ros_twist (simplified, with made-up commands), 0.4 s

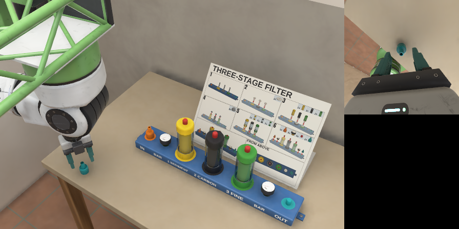R 491 223 60, 0 0 -100, 80 -60 0, 56. Base. Camera -73 -448 1002, 65 36 -68, 46 -89 -3

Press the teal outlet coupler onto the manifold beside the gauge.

twist: {linear: {x: 0.001, y: 0.000, z: -0.094}, angular: {x: 0.00, y: 0.00, z: 0.00}}
gripper: {position: 0.056}
cmd_vel: {linear: {x: 0.000, y: 0.000}, angular: {z: 0.000}}
